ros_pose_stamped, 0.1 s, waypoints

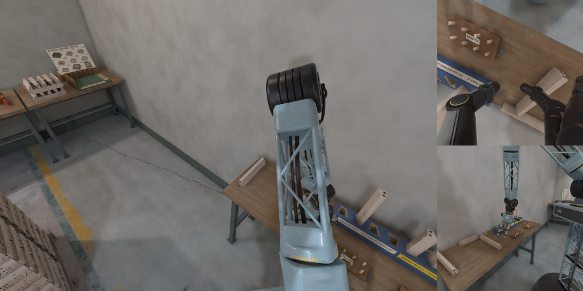R 468 -346 138, 8 -34 -94, 51 82 -26, 41, tips 0 -33 176, 30 124 157, 0 31 178, -30 124 158. Base. Camera 24 192 1022, 76 -10 -64, -13 -99 0
pose: {position: {x: 0.4678, y: -0.3456, z: 0.1376}, orientation: {x: 0.254, y: 0.950, z: -0.158, w: 0.083}}
gripper: {position: 0.0410}
thumb: {thumb_x: 0.0000, thumb_y: -0.0333, thumb_z: 0.1757}
index: {index_x: 0.0303, index_y: 0.1244, index_z: 0.1572}
middle: {middle_x: 0.0000, middle_y: 0.0310, middle_z: 0.1780}
ring: {ring_x: -0.0303, ring_y: 0.1242, ring_z: 0.1575}
base: {forward: 0.0000, left: 0.0000, turn_left: 0.000}

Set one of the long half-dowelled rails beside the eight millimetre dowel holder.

pose: {position: {x: 0.5034, y: -0.2664, z: 0.1032}, orientation: {x: 0.380, y: 0.905, z: -0.108, w: 0.157}}
gripper: {position: 0.0416}
thumb: {thumb_x: 0.0000, thumb_y: -0.0336, thumb_z: 0.1763}
index: {index_x: 0.0303, index_y: 0.1248, index_z: 0.1573}
middle: {middle_x: 0.0000, middle_y: 0.0314, middle_z: 0.1781}
ring: {ring_x: -0.0303, ring_y: 0.1255, ring_z: 0.1570}
